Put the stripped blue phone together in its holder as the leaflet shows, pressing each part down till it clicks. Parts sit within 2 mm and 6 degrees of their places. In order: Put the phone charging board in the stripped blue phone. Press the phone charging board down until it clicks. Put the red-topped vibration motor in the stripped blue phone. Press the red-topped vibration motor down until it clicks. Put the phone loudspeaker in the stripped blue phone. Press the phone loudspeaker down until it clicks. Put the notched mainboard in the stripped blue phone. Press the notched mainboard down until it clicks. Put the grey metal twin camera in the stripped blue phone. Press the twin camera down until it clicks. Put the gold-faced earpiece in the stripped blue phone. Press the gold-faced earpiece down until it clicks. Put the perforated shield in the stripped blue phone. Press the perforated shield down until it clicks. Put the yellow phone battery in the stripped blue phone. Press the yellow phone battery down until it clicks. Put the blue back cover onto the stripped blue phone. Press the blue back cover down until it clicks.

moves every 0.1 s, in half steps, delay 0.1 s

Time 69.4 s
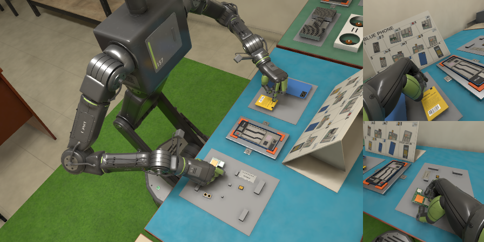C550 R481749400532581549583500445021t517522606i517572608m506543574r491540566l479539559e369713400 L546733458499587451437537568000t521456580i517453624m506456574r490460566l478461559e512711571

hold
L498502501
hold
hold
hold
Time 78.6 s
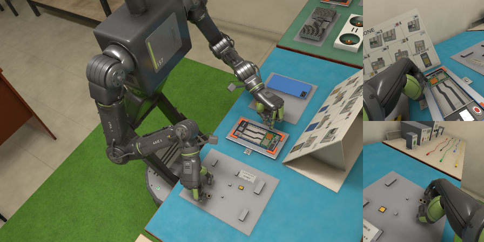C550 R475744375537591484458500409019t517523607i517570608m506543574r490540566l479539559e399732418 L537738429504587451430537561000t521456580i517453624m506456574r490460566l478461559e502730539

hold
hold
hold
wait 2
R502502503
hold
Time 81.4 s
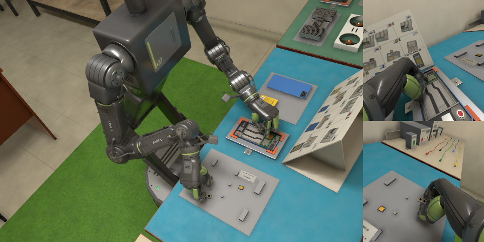C550 R475745375537591483458500409011t517529606i517565607m506543575r490540566l478539560e399733418 L532742422506586449431540560000t521456580i517452625m506456574r490460566l478461559e496733534

L505492504505500504500
L516482518
L523478532
L522484534i500499500
L518490529
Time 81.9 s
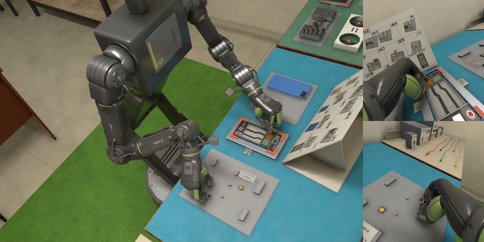C550 R476745375536592483458500409011t517528606i517565607m506543575r490540566l478539560e399733418 L536739427504587451430537561000t521456580i517453624m506456574r490460566l478461559e500731535

L509496516
L502500506i500498501
Li500498501
hold
L497502500
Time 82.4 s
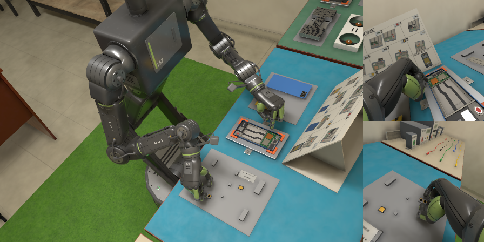C550 R476745375536592483458500409011t517528606i517565607m506543575r490540566l478539560e399733418 L538738429504587451430537561000t521456580i518453624m506456574r490460566l478461559e502730539

L493504493
L487506485
L481510477
L477514472498498501500
L481516477
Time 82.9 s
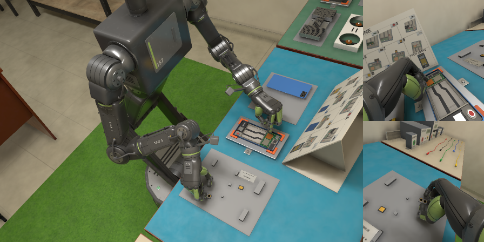C550 R476745375536592483458500409011t517528606i517565607m506543575r490540566l478539560e399733418 L535739425504587451430537561000t521456580i518453624m506456574r490460566l478461559e500731536

L487516485500500500500
L492518496
L496520501
L497522502
L497530502i499499500
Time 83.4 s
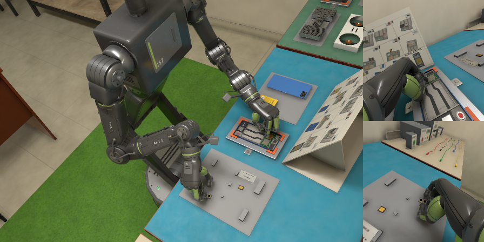C550 R476745375536591483458500409011t517528606i517565607m506543575r490540566l478539560e399733418 L532742422505587450430538560000t521456580i518453624m506456574r490460566l478461559e497733533

L497536502
L498538504
L500538503
hold
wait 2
L501530502
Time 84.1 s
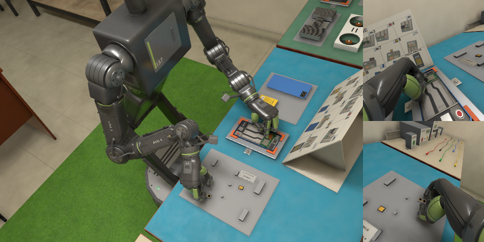C550 R475745375537591483458500409011t517528606i517565607m506543575r490540566l478539560e399733418 L532742423505585448431540559000t521456580i517452625m506456574r490460566l478461559e496733534

L501520502
L504506502
L506492505e519494499
L517482520e527490513
L523478532e528488525
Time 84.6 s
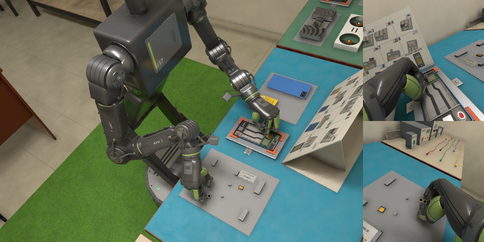C550 R476745375536592483458500409011t517528606i517565607m506543575r490540566l478539560e399733418 L533741423504587451430537561000t521456580i518454624m506456574r490460566l478461559e497733533

L522482534i500498501e524488527
L517490527
L511496515
hold
hold
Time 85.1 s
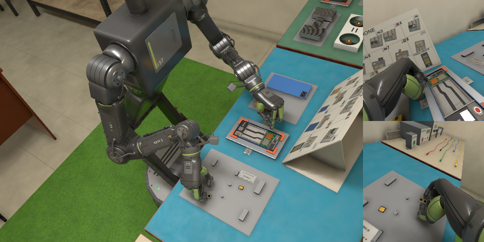C550 R476745375536592483458500409011t517528606i517565607m506543575r490540566l478539560e399733418 L538738430504587451430537561000t521456580i518452625m506456574r490460566l478461559e502730539

L498502501
R498502501 L499500506
R496508498502502499500 L504496516
R494514495502504499500 L510492535500504500500
R493520493499504498500 L520486562500508500500
R494524495499504498500 L530482587500510500500
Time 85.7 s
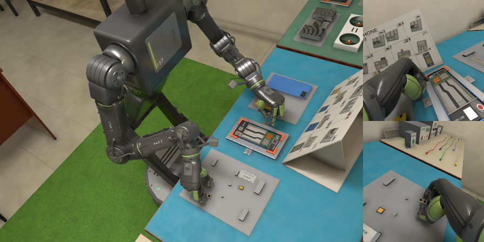C550 R475746374537592483457501410011t517528606i517565607m506543575r490540566l478539560e399733419 L539736433504587451430537561000t521456580i518452625m506456574r490460566l478461559e504729543

R496520498 L534486599500512500500
R498514501 L532494595500512500500
L525502573500508500500
L517504547500504500500
L506504523500502500500
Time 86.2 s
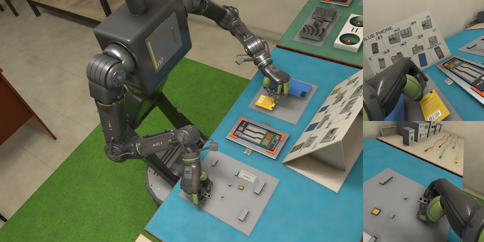C550 R474750373537591482455500411011t517528606i517565607m506543575r490540566l478539560e397733420 L547733456499587451437538568000t521456580i518452625m506456574r490460566l478461559e512713569

hold
L500502500
hold
hold
hold
hold
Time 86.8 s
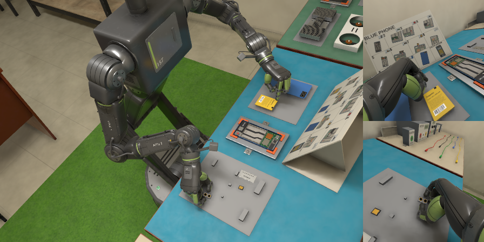C550 R474750373537591482455500411011t517528606i517565607m506543575r490540566l478539560e397733420 L548733459499587451437538568000t521456580i518452625m506456574r490460566l478461559e513710572

R499504498 L497502500
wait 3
Rt500505500i500495500
R497502500
hold
Ri500495500
Rt500501500i500495500
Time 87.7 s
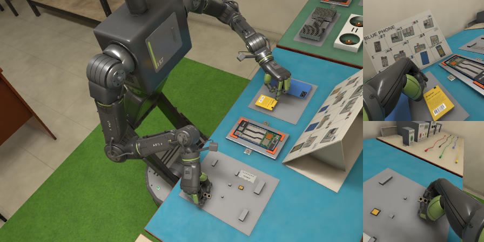C550 R474750373537591482455500411004t517533606i518561608m506543575r490540566l478539560e397733420 L548734459499587451437538568000t521456580i518452625m506456574r490460566l478461559e513710572

Rt500497500i500499500
Rt500500499i500498498m500500499r500500499l501500499
Rt501502498i501498498m500500497r500500497l501500497
Rt501504498i501496498
Rt500504499m500500497r500500497l501500497
Rm500500497r500500497l500500497
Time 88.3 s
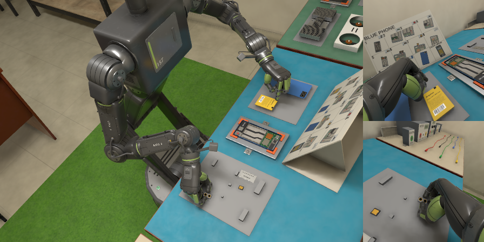C550 R474750373537591482455500411004t518532606i519559607m506543572r490540564l479539558e397733420 L548734459499587451437538568000t521456580i518452625m506456574r490460566l478461559e513710572

Rm500500497r500500497
Rm500500497r500500497l500500498
R500502500
R500498500m500500497r500501498l500501498
R499492498
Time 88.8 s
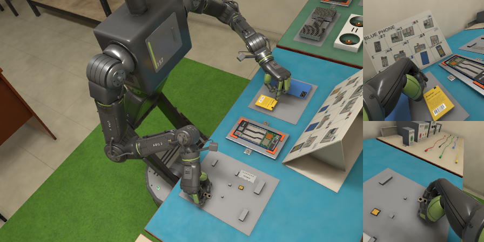C550 R474750373537591482455500411004t518533607i519559608m506543568r490540560l479539554e397733420 L548734459499587451437538568000t521456580i518452625m506456574r490460566l478461559e513710572

R497482500
R501474502500498500500m500501498r499501499l500501499
R507468507500494500500e516498481
R524468517500482500500e518496477
R545470529500466500500r500501499e522496476
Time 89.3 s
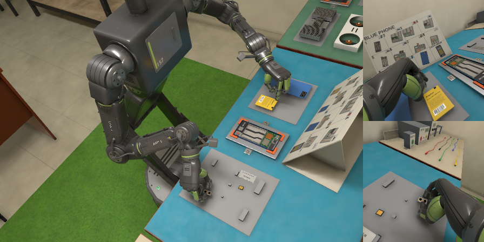C550 R475744374537591483457500410004t518533607i519559608m506544565r490541558l478541552e399733418 L548734459499587451437538568000t521456580i518452625m506456574r490460566l478461559e513710572

R566476541500454500500e527496476
R582480552500444500500e532494472
R590486556500438500500e538492470
R592492557500436500500e541492471
R592498557502436499500e543490471
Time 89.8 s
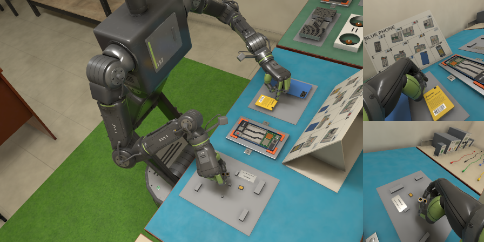C550 R494738386540591500500500400004t518533607i519559608m506545564r490542557l478541552e406731411 L548733459499587451437538568000t521456580i518452625m506456574r490460566l478461559e513710572

R594502558502436499500e548486471
R594508558502436499500e551484471
R594512558500436497500e555482473
R590516556500438497500e557482476
R585520553502442499500e559480480
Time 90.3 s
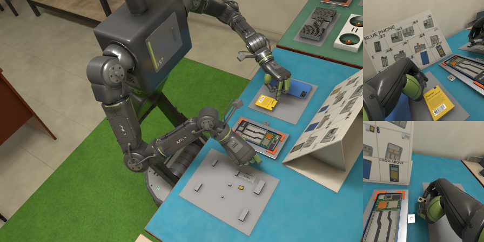C550 R519738403533592523556500417004t518533607i519559608m506545564r490542557l478541552e419728404 L548734459499587451437538568000t521456580i518452625m506456574r490460566l478461559e513710572

R569520541502456499500e551482485
R544516527500470497500
R523512515500484497500
R506506505502494499500
hold
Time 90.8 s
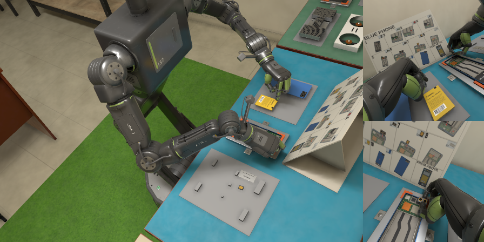C550 R535742413523591533582500442004t518533607i519559608m506545564r490542557l478541552e430724401 L548734459499587451437537568000t521456580i518452625m506456574r490460566l478461559e513710572

hold
hold
R499508498
R497512500500502500500
R498514501
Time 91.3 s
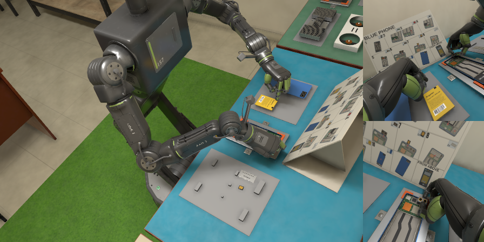C550 R535743413523591534582500443004t518533607i519559608m506545564r490542557l478541552e430724401 L548734459499587451437538568000t521456580i518452625m506456574r490460566l478461559e513710572

R497514500500502500500
R497512500
R497508500
hold
R497504500
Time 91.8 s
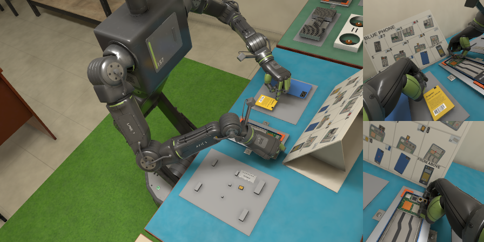C550 R535746413524591533581500442004t518533607i519559608m506545564r490542557l478541552e430725402 L548734459499587451437538568000t521456580i518452625m506456574r490460566l478461559e513710572

hold
hold
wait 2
Rt500502499i500498500
Rt500500499i500500501
Rt500498500i500502500
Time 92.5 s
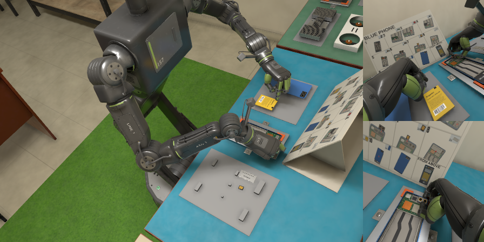C550 R535746413524591533581500442004t518533607i519559608m506545564r490542557l478541552e429725402 L548734459499587451437538568000t521456580i518452625m506456574r490460566l478461559e513710572

Rt500496500i500504500
hold
Rt500499500
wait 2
Ri499502500
hold
R499498498i499502501
R499494498
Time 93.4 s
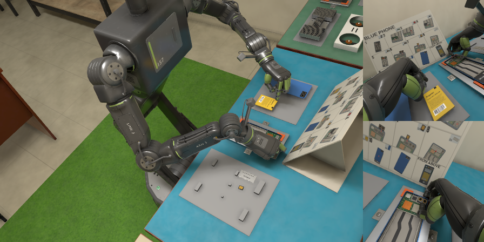C550 R535746413524591533581500442009t518530606i518563607m506545564r490542557l478541552e429725402 L548734459499587451437538568000t521456580i518452625m506456574r490460566l478461559e513710572

R497488500m500500502r500500501l500500501 L497500492
R495480496499496498500m500499505r500500502 L492498479
R487476485499484498500m500500506r500498506l501498505 L488498457500496500500
R476476473498466501500m500500506 L483496431500492500500
R466478460497452502500m500500505r500500504l500500503 L480500414500492500500
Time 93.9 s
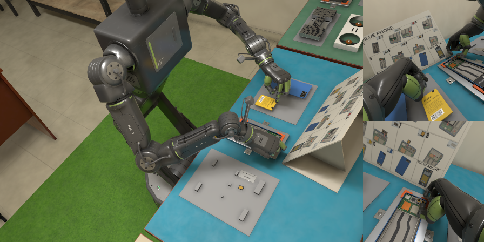C550 R534742412522591534584500446009t518530606i518564608m506544569r490541560l478540554e429723399 L547733454499587451436537567000t521456580i518452625m506456574r490460566l478461559e512714567

R461482452494440502500r500500502l500500503 L477506406500492500500
R455488448494434502500r500500502l500500502 L478512408499492498500e484544396
R454490449494432502500m500500501 L479518412499492498500e479534402
R455494451494432499500r500500502l500500501 L481520430500492500500e479524419
R455496451493432497500r500500501 L487516451500494500500
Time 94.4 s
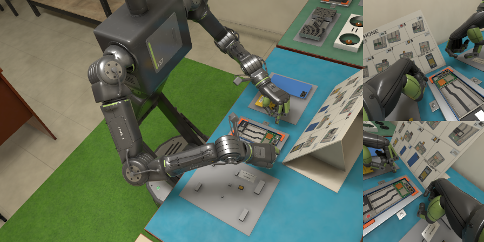C550 R523738399501594535600500497009t518530606i518564608m506544574r490540565l478539559e424711382 L542735430503587451431538562000t521456580i518452625m506456574r490460566l478461559e508728540

R455502454493432497500 L493510473
R455504454493430497500
R455510454493432497500
R453514455495432496500
R458520462495438496500
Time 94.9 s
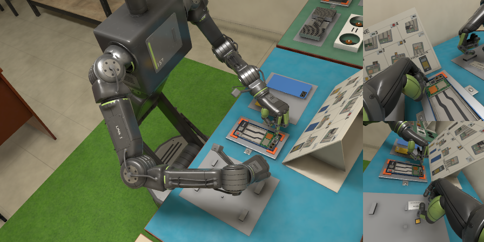C550 R510738385483596524582500557009t518530606i518565608m507544574r490540566l478539559e428702375 L540738423504587451430537561000t521456580i518452625m506456574r490460566l478461559e505730532

R467526467495450496500
R476528478496466498500
R487524489499482498500
R493516497500492500500
R498508501498498501500
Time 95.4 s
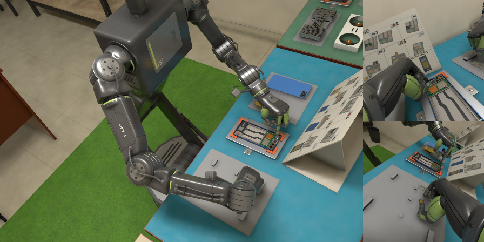C550 R502744377479597515554499584009t518530606i518565608m507544574r490540566l478539559e433699375 L541738423504587451430537561000t521456580i518452625m506456574r490460566l478461559e505730533

hold
hold
hold
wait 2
R501500504
L500500503
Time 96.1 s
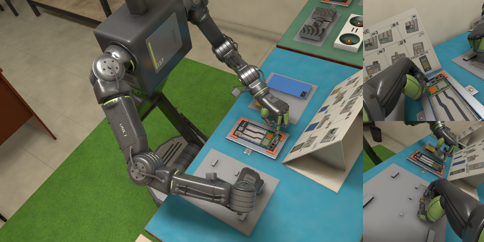C550 R502745377478597514553500585009t518530606i518565608m507544574r490540566l478539559e434699375 L541738423504587451430537561000t521456580i518452625m506456574r490460566l478461559e505730533

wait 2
L500502503
L498502501
L493504493
L486506483
L479508471
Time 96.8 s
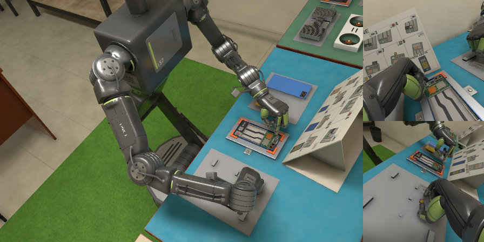C550 R502745377478597514553500585009t518530606i518565608m507544574r490540566l478539559e434699375 L540738422504587451430537561000t521456580i518452625m506456574r490460566l478461559e504730532

L474510464
L476512470e489504468
L482514478e500500480
L490518490e508496494
L496522498e510496503
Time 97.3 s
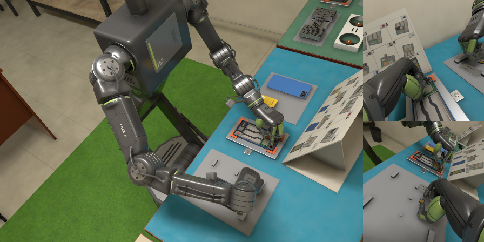C550 R502745377478597514553500585009t518530606i518565608m507544574r490540566l478539559e434699375 L534741414504587451430537561000t521456580i518452625m506456574r490460566l478461559e501731525

L498524504e504498505
L496532505502500499500e498502504
L496538505
L498540504
L498540504i499501499
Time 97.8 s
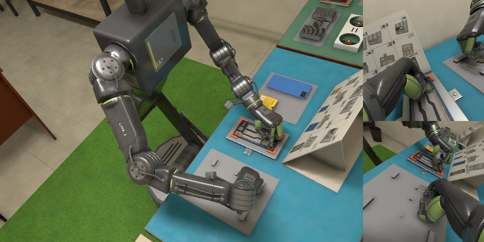C550 R502745377478597514553500585009t518530606i518565608m507544574r490540566l478539559e434699375 L534742414506586449431541560000t521456580i517451625m506456574r490460566l478461559e502731526

Li499502499
L501540504508498504500
L501538504
L501534504i500502499
L501526504
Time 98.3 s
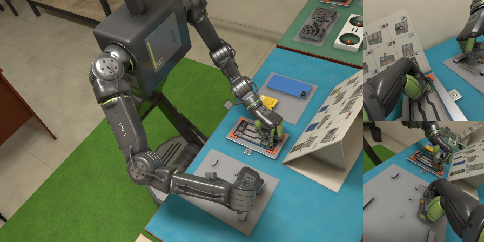C550 R502745377478597514553500585009t518530606i518565608m507544574r490540566l478539559e434699375 L534742413506586449430540559000t521456580i517452625m506456574r490460566l478461559e501731526

L501512504
L504500505
L508492514e506498501
L513484525i500501500e507496513
L520482535
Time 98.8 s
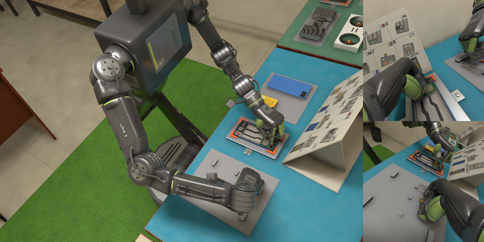C550 R502745377478597514553500585009t518530606i518565608m507544574r490540566l478539559e434699375 L535741415505587451430537560000t521457580i518455623m506456574r490460566l478461559e502731525

L526486540i500498501
L523494535i500498501
L516496526i500498501
L508498514
hold
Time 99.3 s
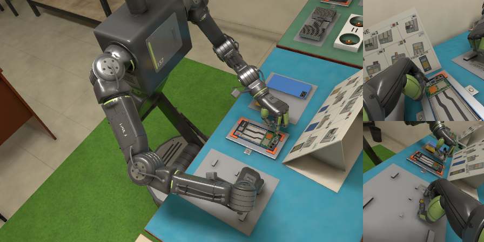C550 R502745377478597514553500585009t518530606i518565608m507544574r490540566l478539559e434699375 L541738423505587451430537560000t521456580i518453624m506456574r490460566l478461559e506729533

hold
L494502495
L488504484
L481508474
L475510469
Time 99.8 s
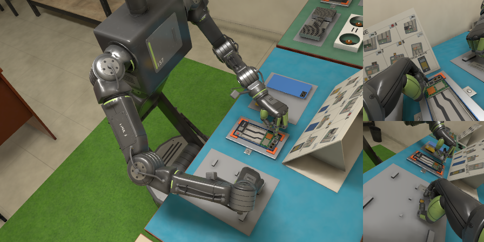C550 R502745377478597514553500585009t518530606i518565608m507544574r490540566l478539559e434699375 L539738420505587451430537560000t521456580i518453624m506456574r490460566l478461559e505730531

L476510470
L480510475
L487514485498502501500
L491516494
L496520501
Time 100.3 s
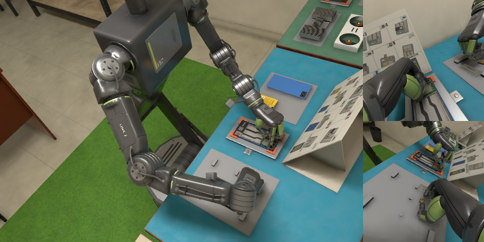C550 R502745377478597514553500585009t518530606i518565608m507544574r490540566l478539559e434699375 L534741414504587451430537561000t521456580i518453624m506456574r490460566l478461559e501731525

L497520502
L498526504i499499500
L498534504
L499538506i499499500
L499542506
